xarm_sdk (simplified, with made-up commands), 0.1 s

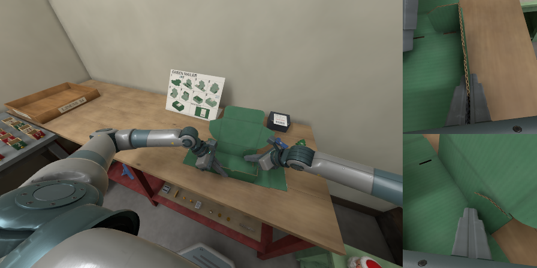R 608 11 32, 33 59 -74, 87 -49 0, 0. L 478 86 22, 11 -65 -75, -99 -16 -1, 3. Base. Head 26 43. Camera 126 37 595, 65 33 -68, 44 -90 0
right.set_servo_cartesian([608.0, 11.5, 32.2, -179.9, -42.1, 60.9])
right.set_gripper_position(0)
left.set_servo_cartesian([478.3, 86.2, 21.7, -179.0, -41.0, -81.5])
left.set_gripper_position(17)
base.move(0.0, 0.0, 0.0)
head.move(26.4, 43.0)

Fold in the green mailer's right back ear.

right.set_servo_cartesian([609.5, 11.9, 31.3, -179.9, -42.1, 60.9])
left.set_servo_cartesian([477.9, 86.6, 9.1, -179.7, -41.1, -81.0])
left.set_gripper_position(0)
